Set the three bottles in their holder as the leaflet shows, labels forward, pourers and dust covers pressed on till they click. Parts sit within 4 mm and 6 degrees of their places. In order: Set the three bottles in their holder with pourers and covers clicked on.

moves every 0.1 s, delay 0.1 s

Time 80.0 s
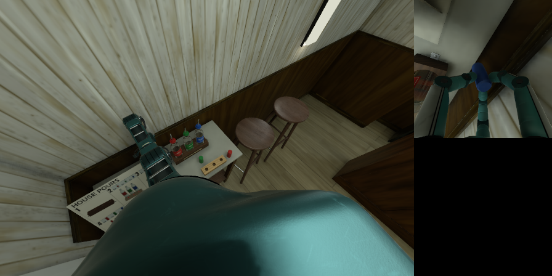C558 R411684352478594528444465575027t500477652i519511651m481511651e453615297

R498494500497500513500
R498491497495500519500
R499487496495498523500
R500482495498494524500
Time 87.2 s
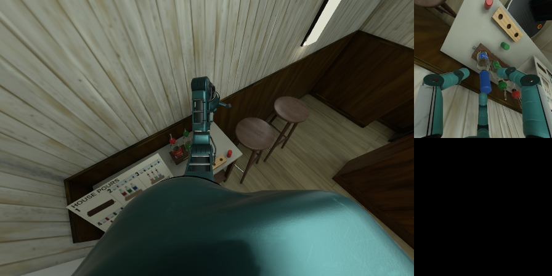C558 R503647371492599511423500436060t500461653i533519652m467519653e493626298

R541537477522511488500
R536546478513510492500
R532552480504509497500
R530553482498508500500
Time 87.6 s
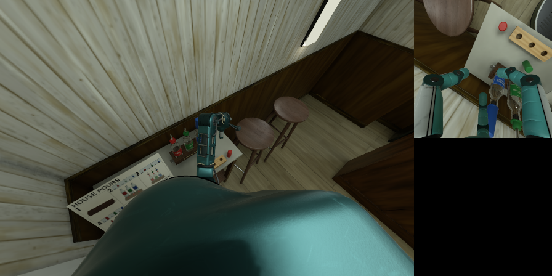C558 R520665363507595532416522451060t500461653i533519652m467519653e496640275

R529553482497507501500
R528553481498507501500
R525550481500507500500
R521544484502507498500
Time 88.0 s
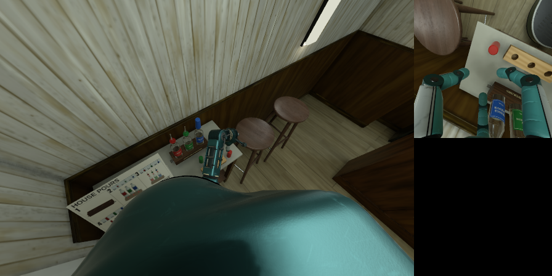C558 R532688354508596528411519460060t500461653i533519652m467519653e497642267

R515532488503505497500
R510521492502503498500
R505510497501502499500
hold
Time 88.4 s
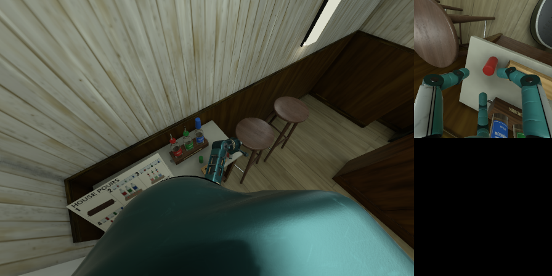C558 R538698351512595530409523466060t500461653i533519652m467519653e498643263

R500500500
hold
R500502500t500503500i498499500m503498500
R499511500m503498499
R499521501t500507498i492495498m509495498
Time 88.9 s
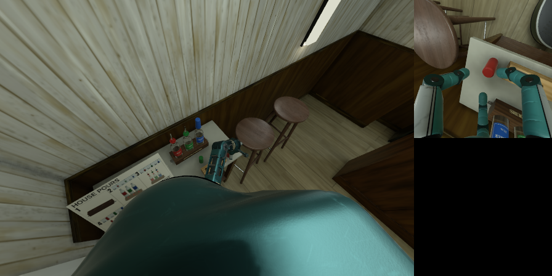C558 R537700351513595530409523466056t500464653i532519652m469518652e498643264

R499523501t500504500i496498500m503498500
R500520501t500505500i496498500m503498500
R500515500t500503501i497499501m502499501
R500511500t500503499i496498499m504498499
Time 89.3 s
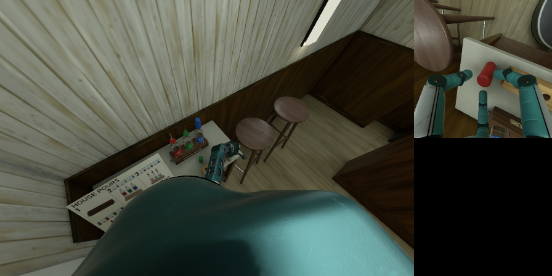C558 R537709351513595530409523466045t500469652i527516652m473515652e498643265

R500506499t500507498i490494497m511494497
R500502500t500501500i498499500m501499500
Rt500504499i496498499m504498499
Rt500499501i501501502m498501502
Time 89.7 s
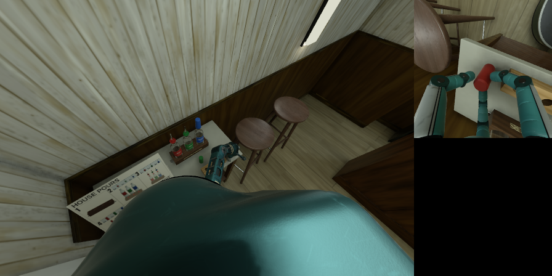C558 R537711351513595530409523466035t500473652i522513651m478512651e498642266

Rt500503501i498499501m502499501
hold
Rt500504501i496498501m503498501
Rt500502500i496498500m504498500
Rt500504498i495497498m504497498
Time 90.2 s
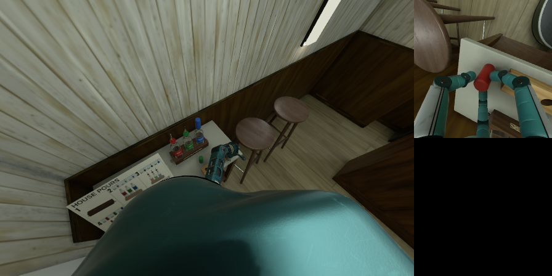C558 R537711351513594530409523466031t500476653i520512653m480512653e498642266

Rt500510495i488493493m512493493
Rt500516493i481489489m519489489
R500498500t500515493i481489489m519489489
R500491500499500500500
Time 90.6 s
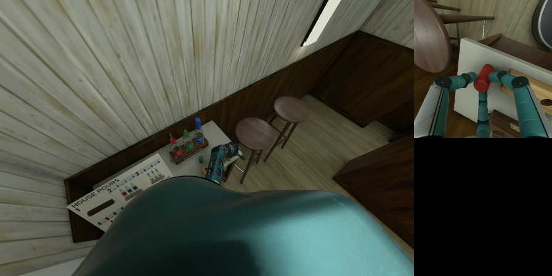C558 R537710351513595530409523466027t500478652i518511652m481511651e498642266

R500484500498500501500
R500483500498500501500
R500486500t500511495i485491492m516491492
R500492500499500500500t500509497i488493494m513493494
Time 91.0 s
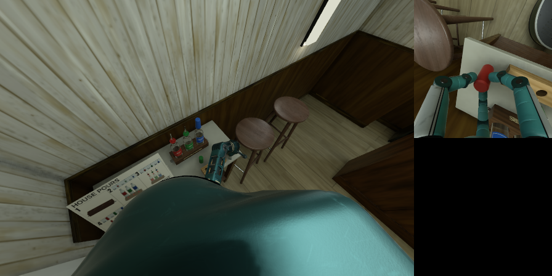C558 R537704351512595528409521465027t500478651i518511652m481511651e498643266

hold
R500499501
Rt500510496
R499499500
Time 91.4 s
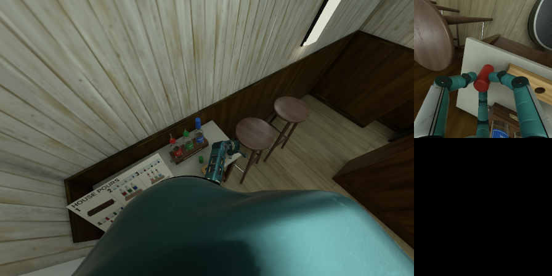C558 R537703351512595527409521465027t500477652i518511652m481511651e498642266

R492492498500498500500
R483483497500496500500
R473472497501494500500
R466464497501492500500t500511495i487493493m514492493
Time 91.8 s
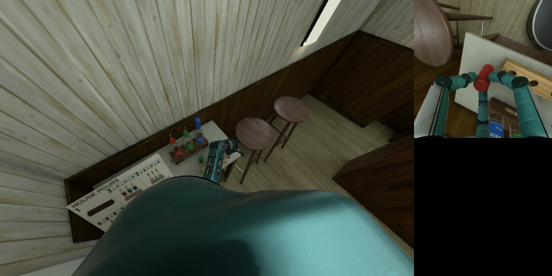C558 R530696350510595529411522460027t500477652i518511652m481511651e496643262

R461460497501490500500t500512495i485492492m516491492
R458459497501489500500t500514494i483490491m517489491
R457458497500489500500i482490490m518489490
R457458497500489500500m518489490
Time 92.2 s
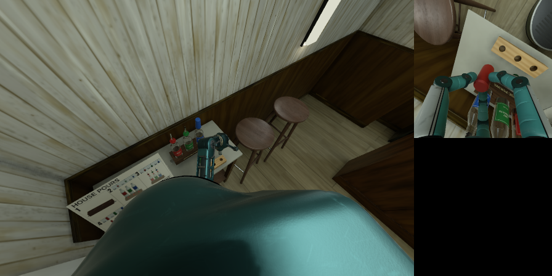C558 R512678349507595531418523447027t500478652i518511652m481511651e493644258

R456458498500488501500m518489490
R455458499499487501500
R455459499499487500500
R454460500499487500500
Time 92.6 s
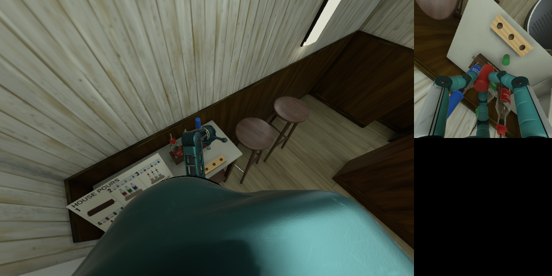C558 R493660348501595532429523433027t500478652i518511652m481511651e489643262

R453462500499487501500
R452463501499487500500
R450465502498487499500
R449469502497487499500
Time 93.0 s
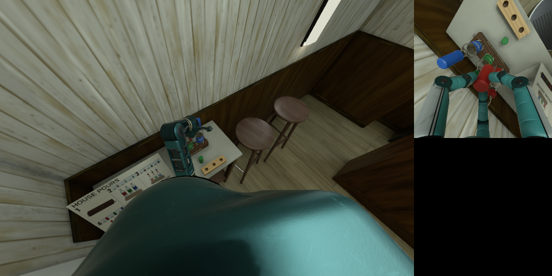C558 R472644348496595530444523421027t500478652i518511652m481511651e481640273

R450477503497487499500
R454485503498488500500
R465492502499491500500
R477497501500494500500
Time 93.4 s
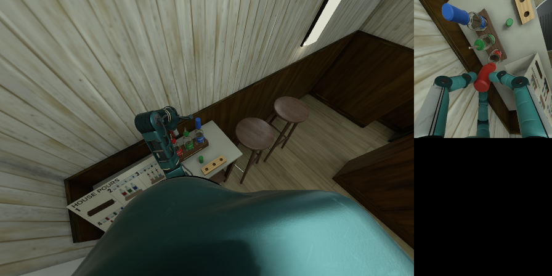C558 R453637349493596526458521412027t500478652i518511652m481511651e472634281

R489500500
R497500500
hold
hold
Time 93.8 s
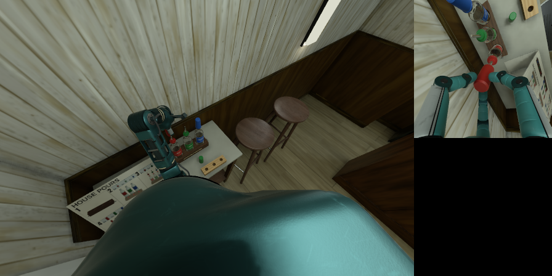C558 R450637349492596526460521411027t500478652i518511652m481511651e470634281

hold
R500509500
R500517500
R501523499
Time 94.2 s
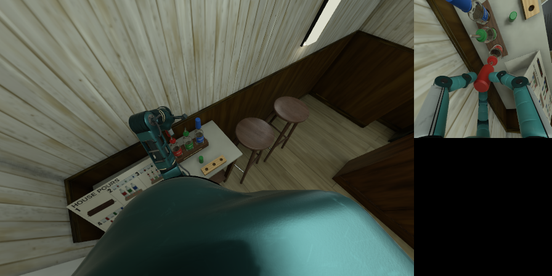C558 R450640349492596526460521411027t500478652i518511652m481511651e472635279

R501525499
R500523500
R500517500
R500513500t500509496i488494494m512492494
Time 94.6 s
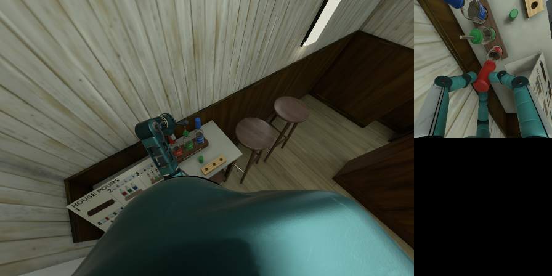C558 R450650349492596526460521411027t500478652i518511652m481511651e475638274

R500511500i488494494m512492494
R500510500i488494494m512492494
R500510500i487494494m512492494
R500510500
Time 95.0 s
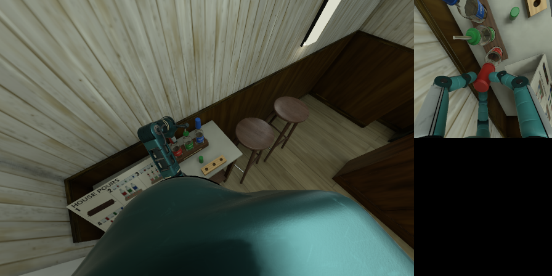C558 R450654349492596527460521411027t500477652i518511651m481511651e476639272

R500512499t500511496i487493494m513491494
Rt500513495i485492493m515490493
Rt500514494i483492492m517489491
Rt500515493i483490490m518489490
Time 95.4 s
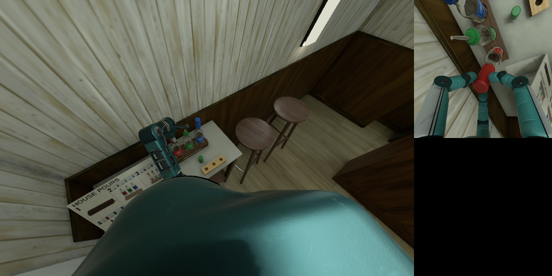C558 R449655350491596528460522411027t500477652i518510651m481511651e476640272

hold
Rt500511496i487492494m514492494
R500505500t500504499i495497499m505497499
R500501500t500499500i501501500m499500500
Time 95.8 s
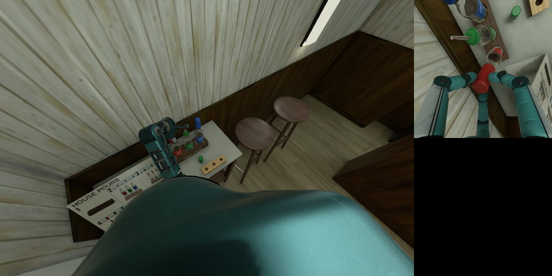C558 R449654350491596527460522411027t500477652i518510651m481511651e476640272

R499501501t500498500i502501500m499501500
Rt500498500i502501500m498501500
Rt500498500i502501500m498501500
Rt500495500i506503501m495503500
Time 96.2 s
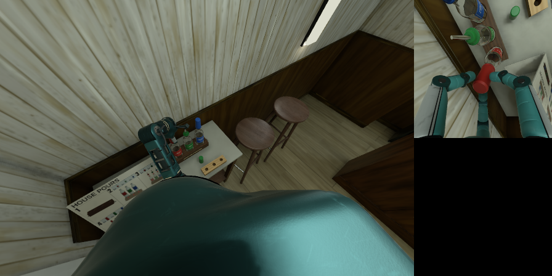C558 R450655349492596526460521411033t500474652i520512651m479512651e476639271

Ri507504501
Rt500496500m495503501
hold
R500498500t500496501i503502501m496502501
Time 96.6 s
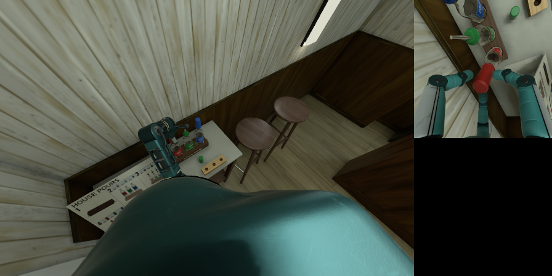C558 R450655349492596526460521411045t500469652i527515652m473515652e476639271

R501487500
R501477499t500496500i503502500m497502500
R504479494t500495500i505503500m495503500
R509487487500501500500
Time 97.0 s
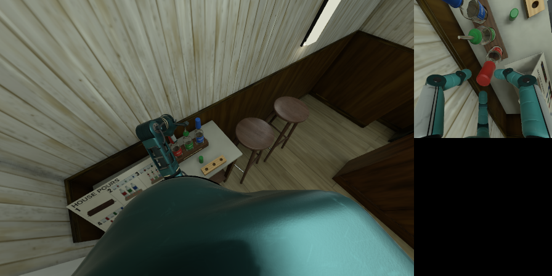C558 R450647348492596526460521411053t500465652i530517652m470517652e475638274

R519500476500504501500
R528514468501506502500
R534530471501509503500
R536543480501511503500
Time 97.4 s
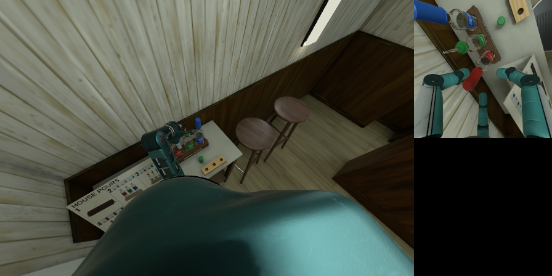C558 R461653337491595528452521415059t500462652i533519652m467519652e483643261

R535551491500513502500
R533555500499514501500
R532556506500514500500
R531555509500513500500
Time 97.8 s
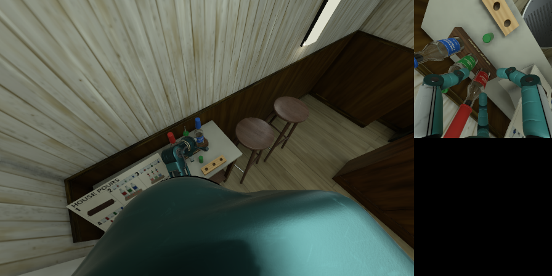C558 R476676335495595529435519426060t500462652i533519652m467519652e491645247

R528551510501512501500
R525545511501511501500
R519533509501508500500
R512521507501505500500
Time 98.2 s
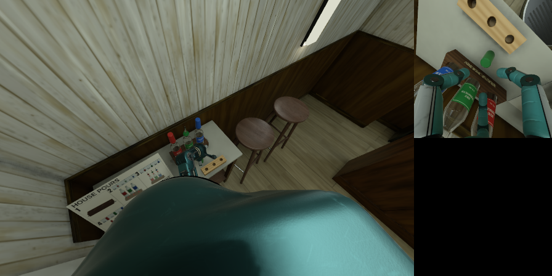C558 R487696339498595530424518437060t500462652i533519652m467519652e492645247

R505510504
R501503501
hold
hold
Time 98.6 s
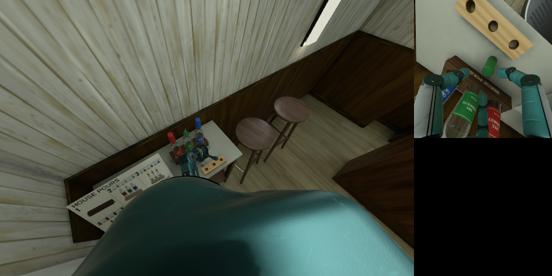C558 R488698340498595531423519439060t500462652i533519652m467519652e492645248

R500511500t500504500i496498500m504498500
R500523501t500504499i495497499m505497499
R500524501t500502500i498499500m501499500
R500520500t500505500i496498500m504498500
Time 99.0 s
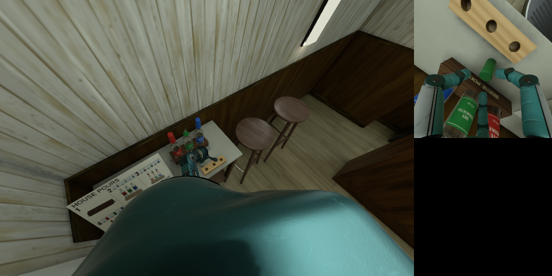C558 R488706340498595531423519439052t500466652i530517652m470517652e492645248

R500515500i496498501
R500511500i496498500m504498500
R500506500m502499500
Rt500506498i493496497m507496498
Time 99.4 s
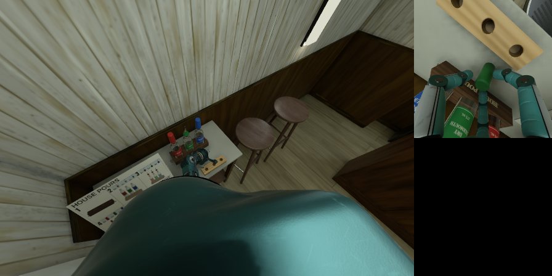C558 R488711340498595531423519439044t500470652i526515653m473515652e491645249

Rt500501500i498499500m501500500
Rt500504499i494497498m505497498
Rt500499501i501501501m499500501
Rt500503501i497499501m502499501
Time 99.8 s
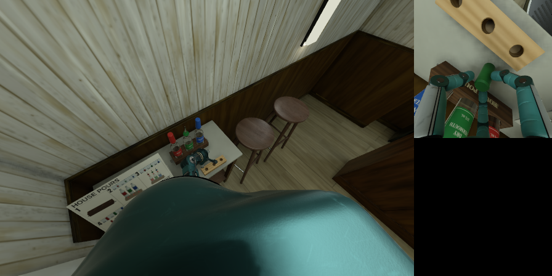C558 R488711340498595531423519439035t500473652i522512651m477513651e491645249

Rt500503501
Rt500504501i497498501m503498501
Rt500505500i496498500m504498500
Rt500505500i495497500m504498500
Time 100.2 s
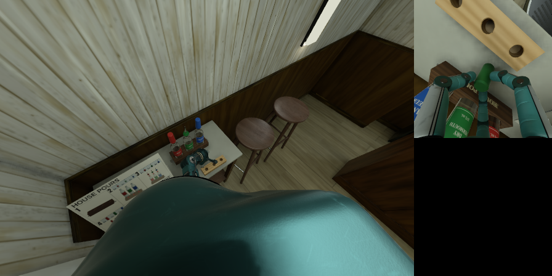C558 R488711340498595531423519439030t500477653i520511653m479512653e491645249

Rt500502499i498499499m501499499
Rt500507497i491495496m509495496
Rt500513494i484491491m517490492
R500499500t500517492i479488488m521488489
R500491500499500500500
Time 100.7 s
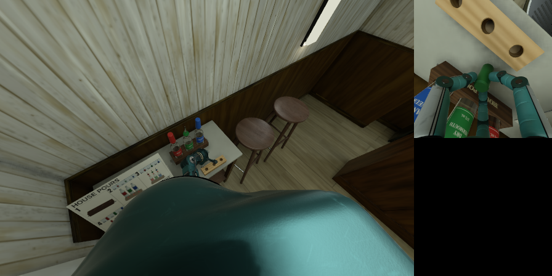C558 R488711340498595531423519439027t500479652i518511652m481511652e491645249

R500484500498500500500
R499483501498500500500
R500485501498500499500
R500491500
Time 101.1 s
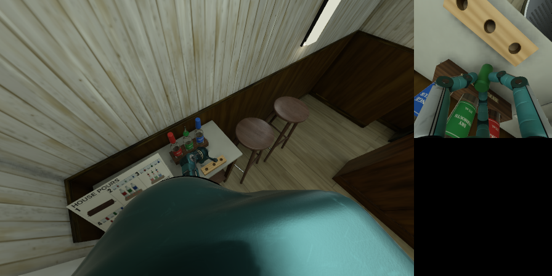C558 R488705341499596529423517438026t500479652i518510652m481511652e491645250

hold
hold
R499488503
R497474505500499500500
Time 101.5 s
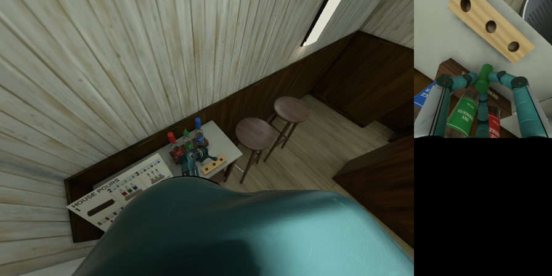C558 R488703340499596528423517438026t500479652i518510652m481511652e491645250

R495459508500498500500
R493449510501497500500
R492442511502497500500
R491440511502496500500
